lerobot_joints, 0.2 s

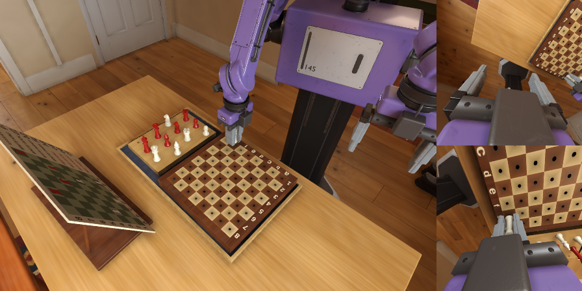R joints 161 -11 8 129 25 -37 -67, 390 -182 72, 0 0 -100, 97 -26 0, 19. L joints 165 11 22 100 8 -84 49, 469 162 271, 0 0 -100, 0 -100 0, 94. Torso joints 676. Camera 911 60 640, -60 -34 -72, -50 87 0
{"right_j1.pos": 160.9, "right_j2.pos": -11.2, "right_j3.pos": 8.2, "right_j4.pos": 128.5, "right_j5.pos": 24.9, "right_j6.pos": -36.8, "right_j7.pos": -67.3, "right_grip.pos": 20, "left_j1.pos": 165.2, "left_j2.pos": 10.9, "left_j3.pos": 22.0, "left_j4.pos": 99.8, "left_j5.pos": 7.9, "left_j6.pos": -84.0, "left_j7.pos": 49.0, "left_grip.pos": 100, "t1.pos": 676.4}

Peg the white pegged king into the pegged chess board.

{"right_j1.pos": 159.8, "right_j2.pos": -11.3, "right_j3.pos": 8.2, "right_j4.pos": 128.2, "right_j5.pos": 24.8, "right_j6.pos": -36.0, "right_j7.pos": -67.6, "right_grip.pos": 0, "left_j1.pos": 165.2, "left_j2.pos": 10.9, "left_j3.pos": 22.0, "left_j4.pos": 99.8, "left_j5.pos": 8.0, "left_j6.pos": -84.0, "left_j7.pos": 49.0, "left_grip.pos": 100, "t1.pos": 676.4}
